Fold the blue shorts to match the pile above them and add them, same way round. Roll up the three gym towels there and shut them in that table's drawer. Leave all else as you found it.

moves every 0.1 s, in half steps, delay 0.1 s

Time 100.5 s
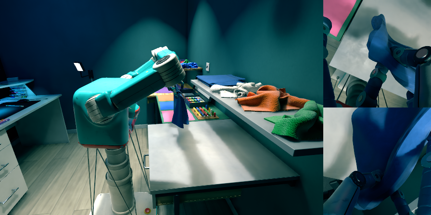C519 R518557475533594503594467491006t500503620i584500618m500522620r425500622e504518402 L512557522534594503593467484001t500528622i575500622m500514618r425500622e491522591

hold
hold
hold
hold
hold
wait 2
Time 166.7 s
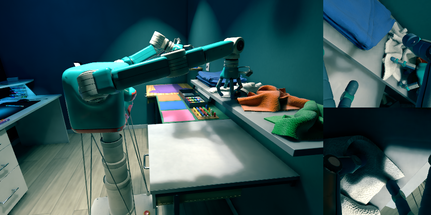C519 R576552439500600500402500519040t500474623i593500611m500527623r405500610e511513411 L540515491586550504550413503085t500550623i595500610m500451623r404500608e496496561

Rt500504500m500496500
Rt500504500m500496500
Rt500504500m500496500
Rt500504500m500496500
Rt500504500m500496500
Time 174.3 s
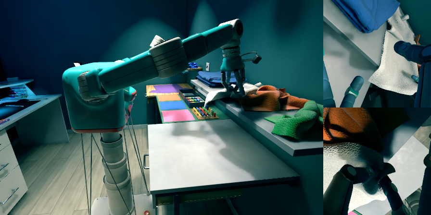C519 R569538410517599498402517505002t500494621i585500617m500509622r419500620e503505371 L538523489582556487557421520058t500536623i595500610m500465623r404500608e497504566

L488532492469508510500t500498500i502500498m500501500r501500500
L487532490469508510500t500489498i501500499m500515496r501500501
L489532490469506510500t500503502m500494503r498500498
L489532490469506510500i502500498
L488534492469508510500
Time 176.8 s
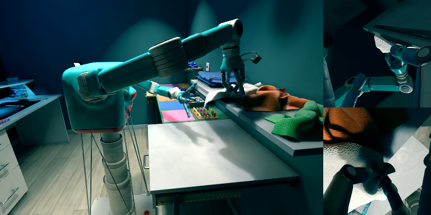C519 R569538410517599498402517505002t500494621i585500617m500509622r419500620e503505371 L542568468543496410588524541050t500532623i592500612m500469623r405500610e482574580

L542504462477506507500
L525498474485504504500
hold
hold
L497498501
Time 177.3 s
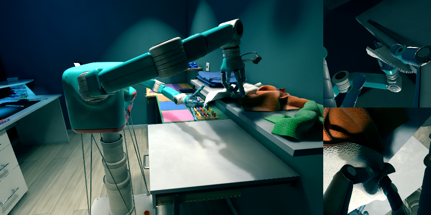C519 R569538410517599498402517505002t500494621i585500617m500509622r419500620e503505371 L549569461540485410588533533050t500532623i592500612m500469623r405500610e490569572

hold
L499496497
L502492486
L505488471
L506486463
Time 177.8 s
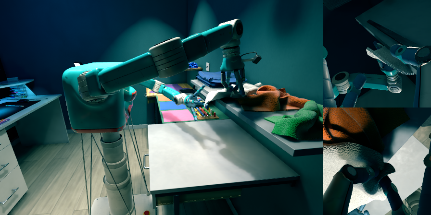C519 R569538410517599498402517505002t500494621i585500617m500509622r419500620e503505371 L550569459540486410588533534050t500532623i592500612m500469623r405500610e490569571

L506486463497498501500
L506486463e504518462
L505488465e505512465
L502490477e504504478
Le502502492
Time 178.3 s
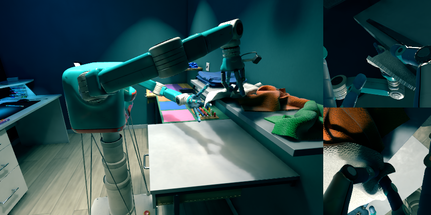C519 R569538410517599498402517505002t500494621i585500617m500509622r419500620e503505371 L552566449541485410588534534050t500532623i592500612m500469623r405500610e493572561

hold
hold
L498496499
Lt500495500m500506500r499500499
hold
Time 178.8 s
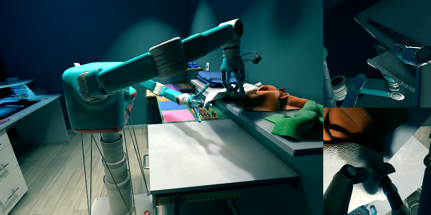C519 R569538410517599498402517505002t500494621i585500617m500509622r418500620e503505371 L552566449541485410588534534049t500531623i592500612m500469623r405500610e493572560

Lt500495500m500506500
Lt500495500m500506500
Lt500495500m500506500
Lt500495500m500506500
Lt500495500m500506499
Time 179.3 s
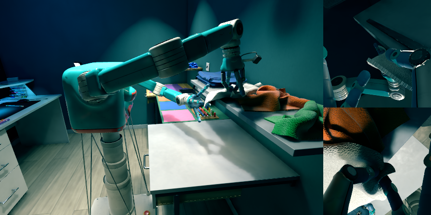C519 R569538410517599498402517505002t500494621i585500617m500509622r418500620e503505371 L552566449541485410588534534032t500523623i592500612m500478624r405500610e493572560

Lt500495500m500506499
Lt500495500m500506500
Lt500495500
Lt500495500m500505500
Lt500495500m500506500
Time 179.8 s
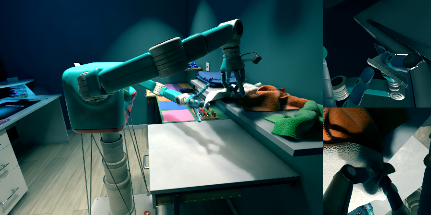C519 R569538410517599498402517505002t500494621i585500617m500509622r418500619e503505371 L552566449541485410588534534016t500515623i592500612m500485623r405500610e493572560

Lt500495500m500506500
Lt500495500m500506500
Lt500495500m500506499
Lt500495500m500506499
Lt500495500m500508502
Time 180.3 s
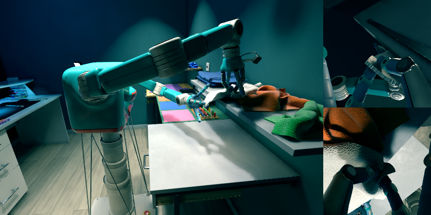C519 R569538410517599498402517505002t500494621i585500617m500509622r418500619e503505371 L552566449541485410588534534003t500508624i592500612m500492624r406500610e493572560

Lt500493499m500509501
Lt500492498m500510498
Lt500495497
Lt500483490i503500498m500529485r500500499
Lt500473480i501500500m500544467r502500502
Lt500467472i497500502m500551452r504500504
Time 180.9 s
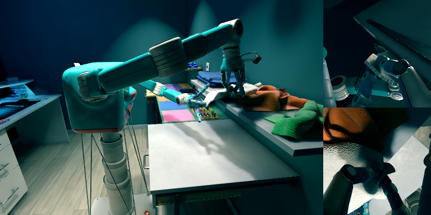C519 R569538410517599498402517505002t500494621i585500617m500509622r418500619e503505371 L552566449541485410588534534002t500508625i593500612m500493628r406500611e493572560

Li494500505r505500504
Li495500504m500550453r505500504
Li497500502r505500503
hold
Li498500501r503500502
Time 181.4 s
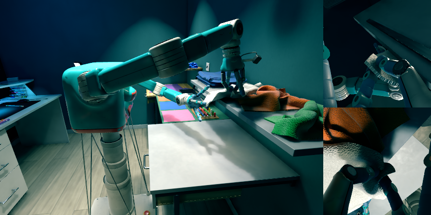C519 R569538410517599498402517505002t500494621i585500617m500509622r417500619e503505371 L552566449541485410588534534000t500508625i586500617m500494628r414500617e493572560

Li497500502r505500503
Li497500502
Li497500502r503500502
Li499500501r502500501
hold
Li501500499
Li502500499r501500500
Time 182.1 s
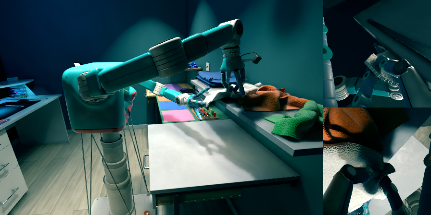C519 R569538410517599498402517505002t500494621i585500617m500509622r417500619e503505371 L552566449541485410588534534000t500508625i583500619m500494628r420500620e493572560

Lr501500501
Lr502500501
hold
Lr500500499
Lr500500499
Lr501500500
L493492501498502504500r502500501
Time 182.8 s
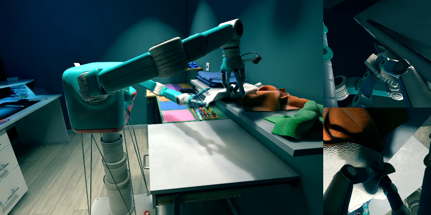C519 R569538410517599498402517505002t500494621i585500617m500509622r417500619e503505371 L552566449541485410588534534000t500508625i584500618m500494628r422500621e493572560

L485484504494502513500
L477480507492502518500
L475478506491504520500
L475478506491504520500
L475478506491504520500
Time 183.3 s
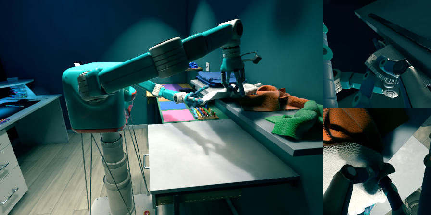C519 R569538410517599498402517505002t500494621i585500617m500509622r417500619e503505371 L548563450541485410584546530000t500508625i584500618m500494628r424500622e490575562

L480482504492502516500
hold
hold
L498496499
hold
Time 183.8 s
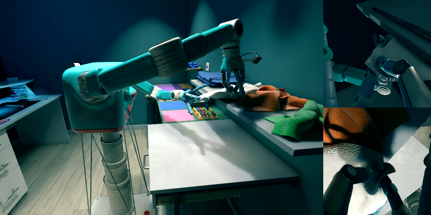C519 R569538410517599498402517505002t500494621i585500617m500509622r417500619e503505371 L544560451541485410578557526000t500508625i584500618m500494628r424500622e487580561

hold
R474500499501500498500 L484488506503502512500e490510502
R452504499 L472478513507502523500
R439504498502500496500 L468474516510502527500
R441504499 L470476517510502527500
R443506500501500498500 L472476518510502527500
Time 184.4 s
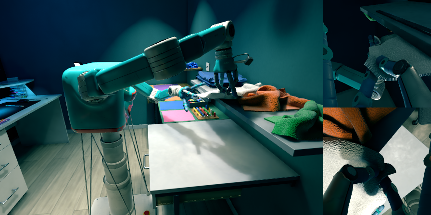C519 R561540410519598499402519505002t500494621i585500617m500509622r417500619e499506364 L540557454541495409570566528000t500508625i584500618m500494628r424500622e483585561

R443506500e474494466 L470476517510502527500
R443504500501498498500 L470476517508502526500
R443504500 L470476517508500526500e511484510
R445508501501500498500 L468482516509500524500
R446512503 L465492513508502521500
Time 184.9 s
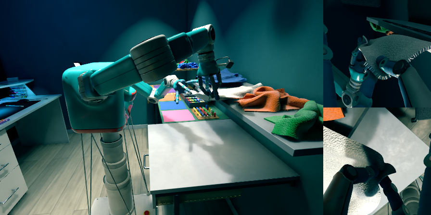C519 R546542410520598499402520505002t500494621i585500617m500509622r417500619e492505354 L532551459539513409552579533000t500508625i584500618m500494628r424500622e484584562

R446516506500498500500 L462502511505502518500
R448520507 L460510510504502515500
R449522505500498500500 L461514508505502513500
R449522505500498500500 L461514508505500513500e483520499
R448522507 L461514508505500513500e475530486
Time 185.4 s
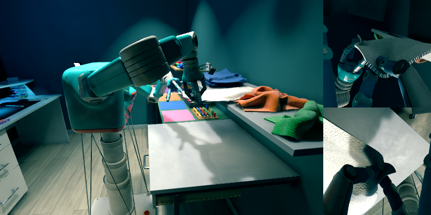C519 R532548411521598499402521504002t500494621i585500617m500509622r417500619e487506348 L522553462535524409539584537000t500508625i584500618m500494628r424500622e482584564

R450522508499498502500 L461514508503502512500e472536480
R450522508500496500500 L461514508503502512500e471534478
R448522507 L461514508505500513500e472534476
R448520507500498500500 L461512508505500513500e472532474
R450522508 L461514508505502513500e471532473
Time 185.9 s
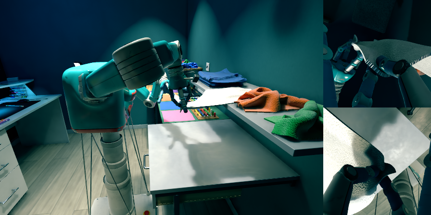C519 R518555413522598500402522502002t500494621i585500617m500509622r417500619e484507345 L512558464531532410528587540000t500507625i584500618m500494628r424500622e475593559

R450522508501498503500 L461514508505502513500e469530472
R451524506 L463514509505500513500e465528470
R453526507500498500500 L464518510505500513500e463528470
R460530510498496499500e519540502 L470520508504502511500e462528473
R474526514494490499500e551604517 L480518506503500508500e469520481
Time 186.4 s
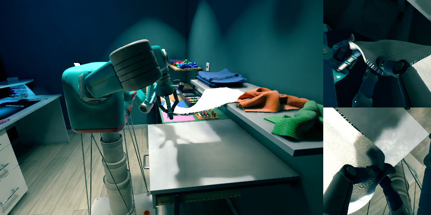C519 R505562415521598500402521500002t500494621i585500617m500509622r417500619e484508344 L502563467526539412517588544000t500507625i584500618m500494628r424500622e466601551

R488518512496490500500e562662533 L490514502502500505500e478514490
R497512501504502500500e539692538 L496514503e483510494
R500508491506508501500e512640526 L496512503501500503500e484508497
Re499558511 L493512501501500503500
R498498499500502500500 L493510501501500503500
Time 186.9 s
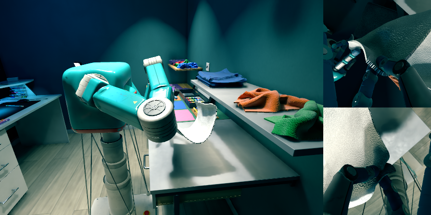C519 R501567416520598501402520498002t500494621i585500617m500509622r417500619e494545350 L499568468524542412513588545000t500507625i584500618m500494628r424500622e460605548

R497498501 L496508503501500503500
hold
R498498499
hold
hold
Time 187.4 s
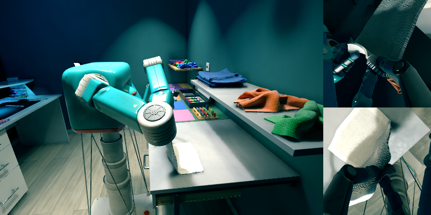C519 R501568416520598500402520499002t500494621i585500617m500509622r417500619e494546351 L498570468523543412511588546000t500507625i584500618m500494628r424500622e458606548

hold
hold
hold
hold
hold
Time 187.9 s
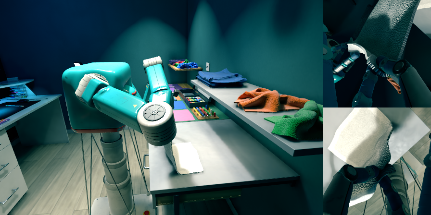C519 R501568416520598500402520499002t500494621i585500617m500509622r417500619e494546351 L498570468523543412511588546000t500507625i584500618m500494628r424500622e458606548

hold
hold
hold
hold
hold
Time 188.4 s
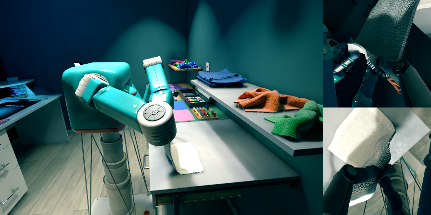C519 R501568416520598500402520499002t500494621i585500617m500509622r417500619e494546351 L498570468523543412511588546000t500507625i584500618m500494628r424500622e458606549

hold
hold
hold
hold
hold
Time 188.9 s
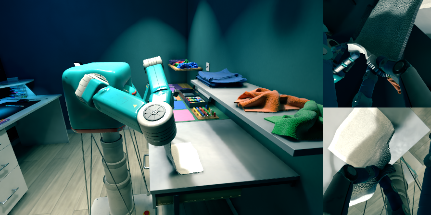C519 R501568416520598500402520499002t500494621i585500617m500509622r417500619e494546351 L498570468523543412511588546000t500507625i584500618m500494628r424500622e458606548

hold
hold
hold
hold
hold
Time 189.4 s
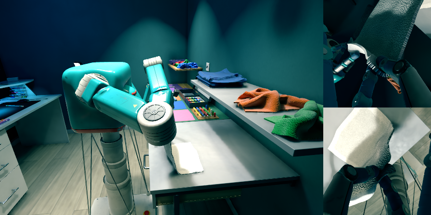C519 R501568416520598500402520499002t500494621i585500617m500509622r417500619e494546351 L498570468523543412511588546000t500507625i584500618m500494628r424500622e458606548

hold
hold
hold
hold
hold
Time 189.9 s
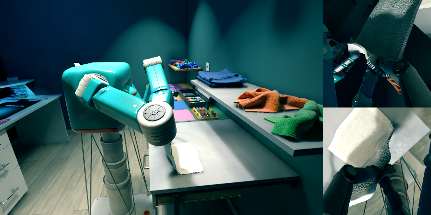C519 R501568416520598500402520499002t500494621i585500617m500509622r417500619e494546351 L498570468523543412511588546000t500507625i584500618m500494628r424500622e458606548

hold
hold
R505476509500498496500e510474507 L506476511495500497500
R510456520500498491500e521446512 L512452521489500495500
R513448524501498489500e519434516 L515442525487500494500
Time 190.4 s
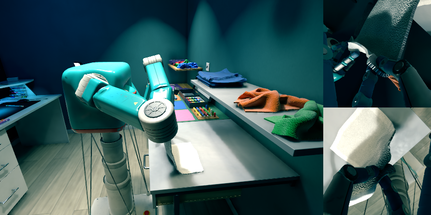C519 R502564418523597501403523499002t500494621i585500617m500509622r417500619e494544351 L499567470523540411512589543000t500507625i584500618m500494628r424500622e458605549

R513450524500496491500e516436514 L515444525486500496500
R512450521500496491500e511434514 L514442522485500495500
R511450523501496489500e508436515 L514444522486500493500e510494502
R513448524501496489500e506438516 L515444525486500493500e524488500
R511448523500496491500e502438514 L513442524486500496500
